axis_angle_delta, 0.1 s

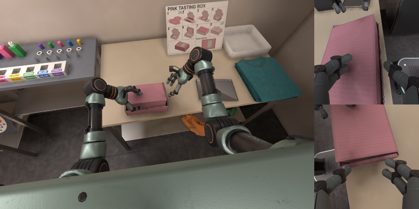R 557 -138 118, -1 48 -88, 99 -15 -9, 62, tips 0 -39 146, 12 43 147, -12 38 147. L 510 34 109, 11 -67 -73, -99 0 -15, 63, tips 0 42 146, 12 -36 146, -12 -42 147. Base. Camera 119 -9 746, 49 -6 -87, -13 -99 0

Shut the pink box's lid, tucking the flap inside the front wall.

right position: 0.0 0.0 -0.1; rotation: 0.20 0.92 0.34 0.2; gripper: 6.0; thumb: 0.0 -0.1 -0.1; index: 0.0 -0.5 0.0; middle: 0.0 0.1 0.0
left position: 0.0 0.0 -0.1; rotation: 0.21 0.93 -0.30 0.4; gripper: 7.7; thumb: 0.0 0.4 0.0; index: 0.0 -0.9 0.0; middle: 0.0 -0.7 0.0
